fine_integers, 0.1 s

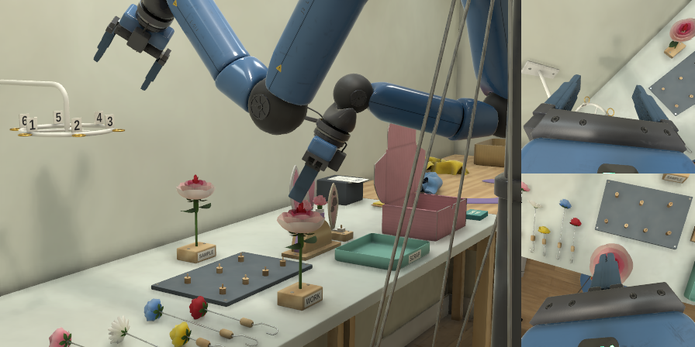R 339 -27 1002, 44 16 -88, 35 -93 1, 1. L 648 118 1246, 68 -14 -72, -67 -52 -53, 94. Base. Camera -385 1310 1296, 51 -84 -16, -86 -52 0
33939,-2743,100230,-29237,-5380,-7246,129,64825,11834,124554,-23224,13876,-10226,9400,0,0,0

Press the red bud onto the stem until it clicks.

34052,-2751,99782,-29237,-5378,-7249,565,64835,11835,124550,-23224,13876,-10226,9400,-4,11,2
